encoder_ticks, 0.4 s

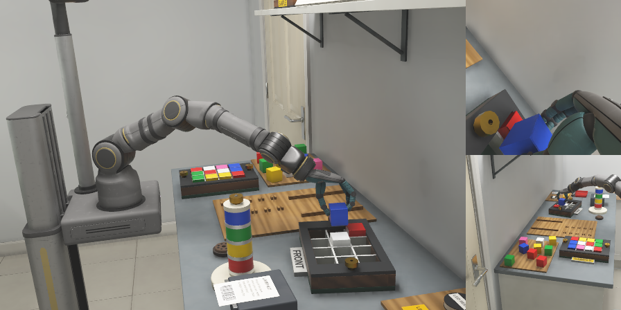R joints 22 56 -31 57 68 29 -70, 619 -386 1017, 18 -28 -94, 95 -18 24, 37, tips 13 12 104, 17 61 105, 4 62 105. Torso joints 594. Base. Camera 221 -1433 1493, 13 95 -28, 99 -16 -7
2303,2689,1701,2698,2823,2379,1247,37,13,12,104,17,61,105,4,62,105,594,0,0,2048

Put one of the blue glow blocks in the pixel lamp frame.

2317,2700,1719,2702,2827,2387,1214,23,13,27,102,18,53,103,4,56,103,594,0,0,2048
